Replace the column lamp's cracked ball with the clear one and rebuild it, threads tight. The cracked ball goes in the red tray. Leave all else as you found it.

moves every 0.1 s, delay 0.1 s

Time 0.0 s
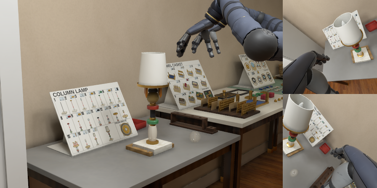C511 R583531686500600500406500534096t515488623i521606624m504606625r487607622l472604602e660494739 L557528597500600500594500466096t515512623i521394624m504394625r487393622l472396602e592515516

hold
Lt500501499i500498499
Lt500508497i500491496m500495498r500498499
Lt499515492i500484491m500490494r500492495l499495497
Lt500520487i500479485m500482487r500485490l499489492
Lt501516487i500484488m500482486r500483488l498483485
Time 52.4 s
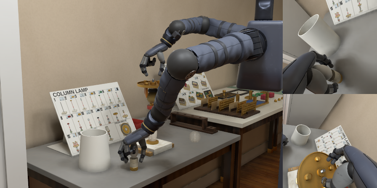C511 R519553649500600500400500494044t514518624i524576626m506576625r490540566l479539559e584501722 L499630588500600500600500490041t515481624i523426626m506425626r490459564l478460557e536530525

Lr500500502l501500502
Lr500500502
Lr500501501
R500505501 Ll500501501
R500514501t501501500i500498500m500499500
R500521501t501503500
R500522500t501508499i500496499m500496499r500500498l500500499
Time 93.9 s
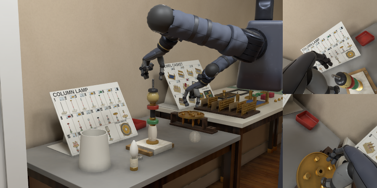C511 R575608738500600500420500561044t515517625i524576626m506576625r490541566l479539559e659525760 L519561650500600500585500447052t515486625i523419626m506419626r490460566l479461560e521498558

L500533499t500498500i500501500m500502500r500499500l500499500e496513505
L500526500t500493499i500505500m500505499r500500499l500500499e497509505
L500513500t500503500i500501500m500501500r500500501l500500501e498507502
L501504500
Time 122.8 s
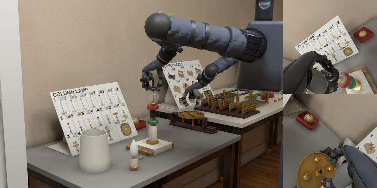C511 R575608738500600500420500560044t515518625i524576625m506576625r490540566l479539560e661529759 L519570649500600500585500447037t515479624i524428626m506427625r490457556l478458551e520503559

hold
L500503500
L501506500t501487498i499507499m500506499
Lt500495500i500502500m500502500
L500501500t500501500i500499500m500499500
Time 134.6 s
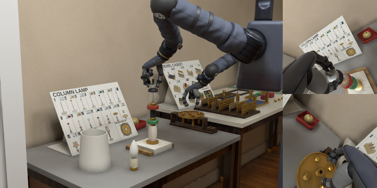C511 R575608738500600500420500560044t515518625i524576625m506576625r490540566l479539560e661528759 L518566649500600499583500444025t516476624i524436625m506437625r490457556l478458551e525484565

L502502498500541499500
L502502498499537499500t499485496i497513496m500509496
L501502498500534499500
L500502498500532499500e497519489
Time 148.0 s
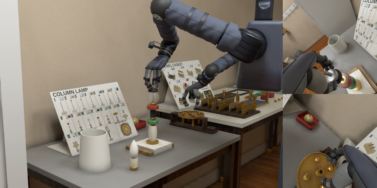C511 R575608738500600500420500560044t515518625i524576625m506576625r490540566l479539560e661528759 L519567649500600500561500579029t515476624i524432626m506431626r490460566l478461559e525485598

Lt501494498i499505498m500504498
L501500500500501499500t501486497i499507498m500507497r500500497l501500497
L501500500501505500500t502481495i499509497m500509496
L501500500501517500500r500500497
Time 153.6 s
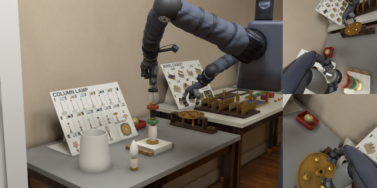C511 R575608738500600500420500560044t515518625i524576625m506576625r490540566l479539560e661528759 L519567650500600500505500400036t515479624i523428625m507428625r490460566l479461560e526487553

L500500499500480500500e514466520
L501500499500479500500e507485510
L501500500500475500500e496506498
L499500500500470500500e488522492
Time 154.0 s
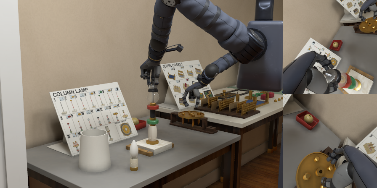C511 R575608738500600500420500560044t515518625i524576625m506576625r490540566l479539560e661528759 L520567649500600499539499408036t515479624i523428625m507428625r490460566l479461560e531476559

L498499500501467500500e485529495
L498499500500462500500e483530505
L499499501500454500500
L500500501500447500500
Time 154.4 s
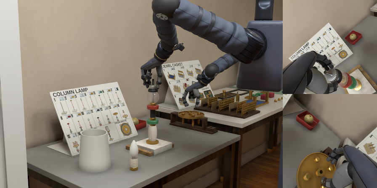C511 R575608738500600500420500560044t515518625i524576625m506576625r490540566l479539560e661528759 L519567649501600500577499436036t515479624i523428625m507428625r490460566l479461560e526485559

L501500502500445500500
L501501501499444500500e499495558
L501501500499444500500
L501501500499445500500e503502550
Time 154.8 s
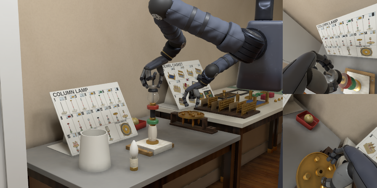C511 R575608738500600500420500560044t515518625i524576625m506576625r490540566l479539560e661528759 L519567649500600501598500521036t515479624i523428625m507428625r490460566l479461560e523485584

L501500500499445499500e506500544
L501500500499448499500t500495500i500505500m500505500
L501500500499456499500
L501501500499469499500i500505500m500505500
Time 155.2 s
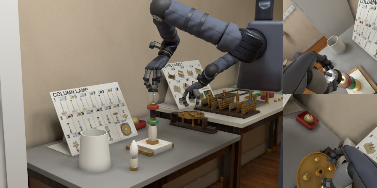C511 R575608738500600500420500560044t515518625i524576625m506576625r490540566l479539560e661528759 L519567649499600500558500582029t515475624i524431626m507431626r490460566l479461560e525487598

Lt499500500i500501500m500501500
L500500500500504500500t501493499i500503499m499504499r500500499l500500499e502496500
L500500500500520500500t502486496i499506498m499507497r500500497l500500497e502491493
L500500500500534500500t502481495i499509498m499509497l501500497
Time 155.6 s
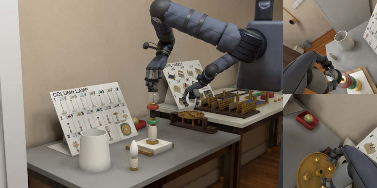C511 R575608738500600500420500560044t515518625i524576625m506576625r490540566l479539560e661528759 L519567649500600500558500581027t515474624i524432625m506433625r490460564l478461558e525486599

L500500500501546500500t501483495i499509498m500508497r500500497
L499499500501552500500t501483495i499510497m500509497r500500497l501499498e498491466
L499499500500554500500l500500498
L500499500500554500500m500508497r500500497l500500498e498497454
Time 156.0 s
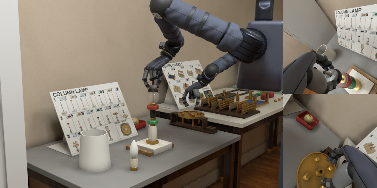C511 R575608738500600500420500560044t515518625i524576625m506576625r490540566l479539560e661528759 L519567649500600500595500532025t515474624i524433625m506434625r490460561l479460556e525484590

L500499500500554500500t502482495i499509498l500500498
L500499500501554500500r500499497l500499498e501507443
L500499500501554500500
L500500500501551501500l500499498e506509454
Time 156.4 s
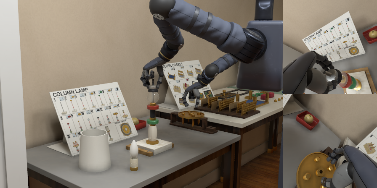C511 R575608738500600500420500560044t515518625i524576625m506576625r490540566l479539560e661528759 L519567649501600500589499455025t515474624i524433625m506434625r491459558l479459553e524485569

L501500500500545500500t501482495r499499499
L501500500500539500500e508495481
L501500500500535499500
L500500500500531500500r500499499l500499499e501506490
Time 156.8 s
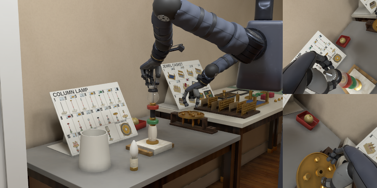C511 R575608738500600500420500560044t515518625i524576625m506576625r490540566l479539560e661528759 L519567649500600499539499408025t515473624i524433625m506434625r490458557l478459551e527485554

L500500500500529500500e494525487
L500500500500529500500e491537487
L500500500500532500500e490543490
L500499500500536500500e489547497
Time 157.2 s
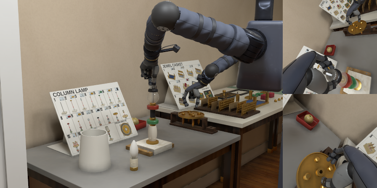C511 R575608738500600500420500560044t515518625i524576625m506576625r490540566l479539560e661528759 L519567649500600500503500400025t515473624i524433625m506434625r490457556l478458551e525494550

L500500500500539500500e489545505
L500500499500544500500
L500500499500551500500
L500500500500554499500
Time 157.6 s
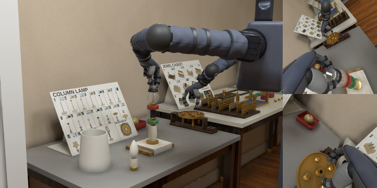C511 R575608738500600500420500560044t515518625i524576625m506576625r490540566l479539560e661529759 L519567649500600500445499416025t515473624i524433625m506433625r490457556l478458551e520511553

L501500500500555500500
L501500499500555500500e493502549
L501500499500554500500e496493550
L501500499499548500500
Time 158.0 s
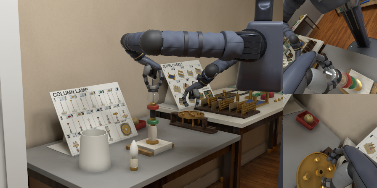C511 R575608738500600500420500560044t515518625i524576625m506576625r490540566l479539560e661529759 L519567650501600501402501481025t515473624i524433625m506433625r490457556l478458551e516516571

L501500499499540501500
L500500499500535501500e502497527
L500500498500534501500t498482495i498511497m501506498r500499500e503490524
L500500498500533501500e504482523
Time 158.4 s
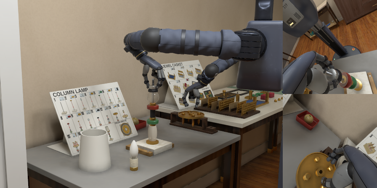C511 R575608738500600500420500560044t515518625i524576625m506576625r490540566l479539560e661528759 L519567650501600501408500538025t518473624i524432625m506434625r490457556l478458551e516515587

L500500499499532500500e506476523
L500500499499522500500e506478516
L499499498500510500500t496482495
L499499498
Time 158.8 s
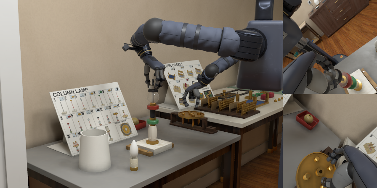C511 R575609738500600500420500560044t515518625i524576625m506576625r490540566l479539560e661528759 L519567650500600500428500569025t519474624i523432625m506435625r490457556l478458551e519506595

hold
Lt495485496i499509498m500505499
Lt498494498i500504499m500502499
L499500499500499501500t500501500i500499500m500499500
Lt500502500i500498500m500498500
L499500499500498500500t500503500i500497500m500497500
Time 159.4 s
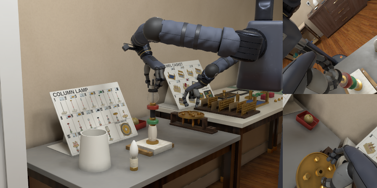C511 R575608738500600500420500560044t515518625i524576625m506576625r490540566l479539560e661528759 L519567650500600500428500569028t518475624i523431626m506433625r490457556l478458551e519506595

L500500499500492500500t500503500i500497500m500497500
L500500500500485500500
L500500500500477500500t499501500m500497500r500502502l500502502
L500500500500471500500t497497500i501503500m501503500r500503510l501503509
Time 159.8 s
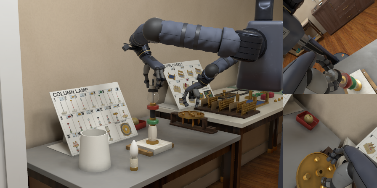C511 R575608738500600500420500560044t515518625i524576625m506576625r490540566l479539560e661528759 L519567649500600500421500561034t518478624i523428626m506430625r490457556l478458551e518506594

L500500499500472500500t497495500i501506500m501505500e498499480
L500500499500477500500t498495500i500506500m500505500
L500499500500486500500t500501500i500506500
Li500506500m500501500
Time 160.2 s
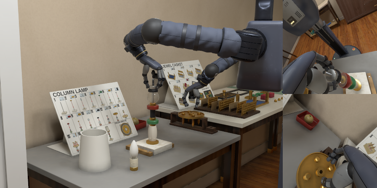C511 R575608738500600500420500560044t515518625i524576625m506576625r490540566l479539560e661528759 L519567649500600499404500526029t515476625i524433626m506432626r490460566l479461559e517507587

L500500500501500500500t501493499i499503499m500504499
L500500500501502500500t501486497i499506497m500507497r500500497l500500498
L500500500500505500500t501484496i498507497m500508497
L500500501500509500500t500487497i499507498m500507497r500500497l501500497
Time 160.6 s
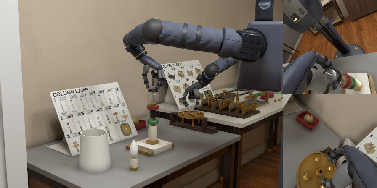C511 R575608738500600500420500560044t515518625i524576625m506576625r490540566l479539560e661528759 L519567649500600500403500523026t515475624i524435625m506434626r490460565l479461559e517507585

L500499501500513500500t500486497r500500497
L500499500500516500500t499485496i499509498m500508497r500500497l501499498
L500500500500519500500t498483495r500500497l500500498e502497514
L500500500500522500500t497482495i498510497m500509497r500500497l500500498
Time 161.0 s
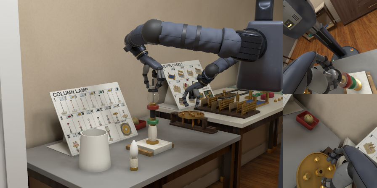C511 R575608738500600500420500560044t515518625i524576625m506576625r490540566l479539560e661528759 L519567649500600500408500539025t518474624i524434625m506434625r490460561l479460556e517508589

L500500499499523500500t495482495i498511497m500508497l500500498
L500500499499522500500t493483495r500499498l500499498
L500500500500515500500
hold
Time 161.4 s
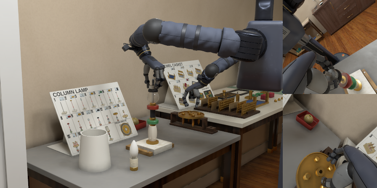C511 R575608738500600500420500560044t515518625i524576625m506576625r490540566l479539560e661528759 L519567649500600500427500568025t520474624i523434626m506435625r490459558l479460553e518507595

L500500499500502500500t491482495r499499499l500499499
hold
hold
R500504500500501500500 Lt490482495i500510497r500499499l500499499
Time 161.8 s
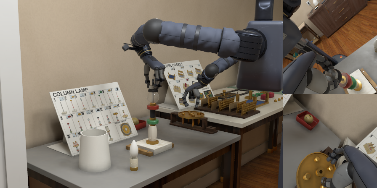C511 R575608738500600500420500560044t515518625i524576625m506576625r490540566l479539560e661528759 L519567649500600500428500570025t520475624i523434626m506435625r490458557l478459552e518507595

R500509499500502500500t500503500i500498500m500498500
R500516499500502500500i500499500m500499500l500500499 Lt489483494m500507497r500499499
R500522500500502500500t500509499i500496500m500497500r500500498l500500498
R500521500t500501500i500499500m500499500r500499500l500499500
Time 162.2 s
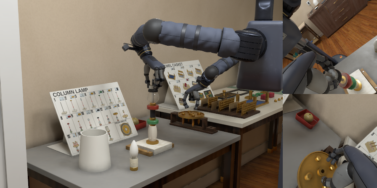C511 R575612738500600500421500562040t515520625i524575625m506575625r490540566l479539560e659530759 L519567649500600500428500570025t518475624i524435625m506435625r490457556l478458551e518507595

R500515500t500506499i500497500m500497500r500500499l500500499 Lt493485496i499507498m501506498
R500508499t499500500m500499500r500500501l500500501 Lt502495499i499503499m500502499
Rt500503500i500495500m500495500 Lt507502501i500499500m500499500
R500500500t500502500i500495500 Lt506503501i500498500m500498500
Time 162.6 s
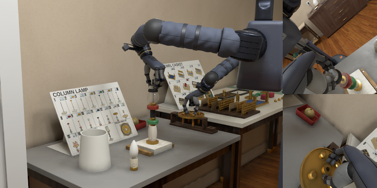C511 R575619737500600500422500563032t515525624i524572625m506572625r490540565l478539559e657533759 L519567649500600500428500570025t512474624i525434625m506435625r490457556l478458551e518507595

Rt500503500i500495500m500495500 Lt505503500i500497500m500497500
Rt500503500i500495500m500495500 Lt502504500i500496500m500496500
Rt500498500i500495500m500495500 Lt500505500i500494500m500494500r500501504l501502502
Ri500495500m500495500 Lt498502500m500495500l500501502
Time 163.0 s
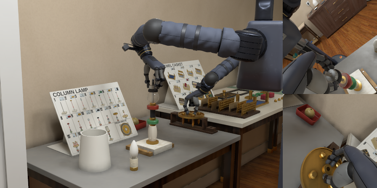C511 R575619737500600500422500562025t515526624i524566625m506566625r490540566l478539560e657533759 L519567649500600500429500570033t518479624i525431626m506431625r490457556l478458551e518507595

Ri500500499m500495500 Lt498500500i499498500r500502507l500501504
Ri500501500m500495500 Ll500501503
Rt500506499i499496499m500498499r500500499 Lr500500503l501502504
Rt501512498i499493499m500496498r500500497l501500497 Lr500500502l501501503
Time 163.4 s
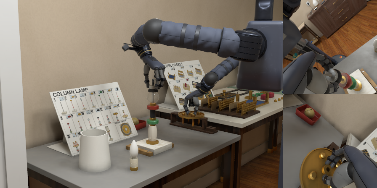C511 R575619738500600500422500563024t515524624i524564625m506562626r490540566l478539560e657533759 L519567649500600500429500570039t516481624i524426626m506427625r490460563l478460555e518507595

Rt501514497i499492498m500495497 Lr500500502l501501503
Rt501511497r500500497 Lr500500502
Rr500500497l501500497 L500499500t499502500i500497500m500497500l500500502
R500495500t501510498r500500497 L500491500t499505500i500494500m500494500e501493501
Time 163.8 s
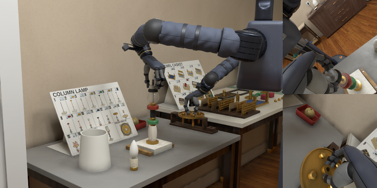C511 R575619738500600500422500562020t515527624i524562625m506562625r490540563l479539557e657533759 L519567649500600500429500570039t516481624i524427626m506426625r490460565l479461559e518507595

R500488500r500500497l500500498 L500480500e502487500
R500474500t501512498r500500497l500500498 L500464499500495500500t500503500e504477496
R500461499t501514497i499493498m499494498l500500498 L500452498500487500500e507467492
R499452498t502515496i499492498r499501498l500501498 L499449492500473501500e505469480
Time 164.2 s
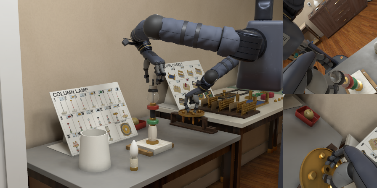C511 R575614738500600500422500563021t515526624i524562625m507562625r491540559l479539554e658531759 L519559650500600500427501568049t515485624i524421626m506421625r490459566l478461560e519501595

R499447497t502516495i499491497m500493497 L497456485500460500500e502479464
R496445494500499500500t502518495i498489497m500491497r500501499l500501499 L493470476500453500500e499492449
R493445489500498500500i498488497r500501499l500501499 L490483470500451500500e501498439
R489446483500496499500 L488496465500450499500e506501432
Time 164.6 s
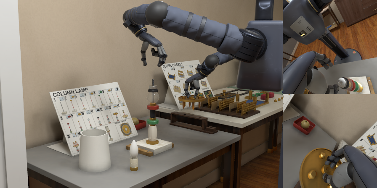C511 R575593737499600500422500562020t515527624i524562626m506561625r490541557l479540552e663524759 L517541644499600500403499523050t515485624i524421626m506421625r490459566l478461560e520492581

R486448478500494499500 L488505461501450499500e512503428
R483453472500493500500t501518495i498489496r500501499l500501499 L487512459501451500500
R480458467500492500500e465481501 L487517457500451500500
R477464463500491500500 L487521458500451500500
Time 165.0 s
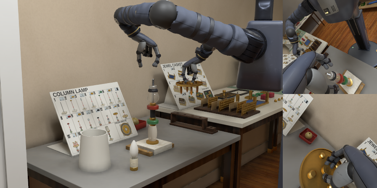C511 R569572728500600500417500556019t515527624i524561626m506560625r490542556l478541551e657518760 L512542629500600500413500451050t515485624i524421626m506421625r490459566l478461560e525494551

R474469460500491500500 L487523460500451500500e534521438
R473473457500490500500 L488525462500451500500e537524444
R473475456500490500500 L489527464500451500500e538530451
R473477456500490500500 L491531466500450500500e538537458
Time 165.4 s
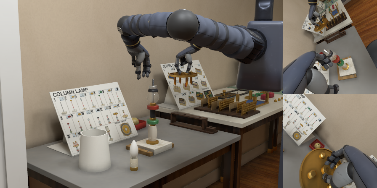C511 R558558711500600500410500544019t515527624i524561626m506560625r490542556l478542551e637511759 L506552611500600500467500406050t515485624i524421626m506421625r490459566l478461560e538503524

R473478456500489500500 L491535469500450500500
R473477456499489501500 L491538472500451501500
R474477458499490501500 L492541475499452501500
R475478460500491500500e463484476 L494543479499455500500
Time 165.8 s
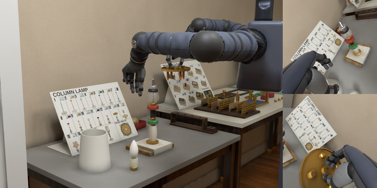C511 R545548690500600500404500528019t515527624i524561626m506560625r490542556l478542551e613503749 L501569597500600500546500411050t515485624i524421626m506421625r490459566l478461560e556520507

R476480462500491500500e467484475 L495544483500458500500
R477481463500491501500e470488475 L495546486500460501500
R476480462500491501500e472488474 L496548490499461501500
R475478460499490500500e471488470 L497547493499464500500e471498518
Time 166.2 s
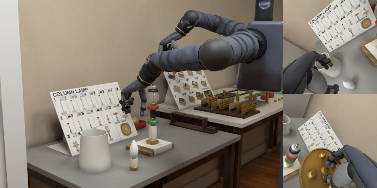C511 R536541676500600500401500516019t515527624i524561626m506560625r490542556l478542551e602498741 L499585590501600501586500448050t515485624i524421626m506421625r490459566l478461560e557521507

R474478458499490500500e472490468 L498540496499472500500
R474482458500490501500e473492466 L500535498499478500500
R477495462500491501500i498488496m500493497r499501500e477498470 L500519500500488501500
R482512470500493501500e481508478
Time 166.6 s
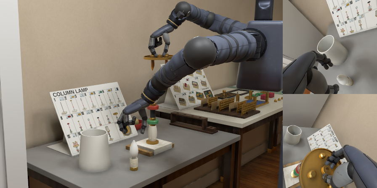C511 R524532658501600500400501502019t515527624i524561626m506560625r490542556l478542551e590494728 L499602588501600500599499487050t515485624i524421626m506420625r490459566l478461560e546521514

R491533483500496501500e487518490
R497545494499498501500e492523499
R500541500e496521503
R501528501e498514502
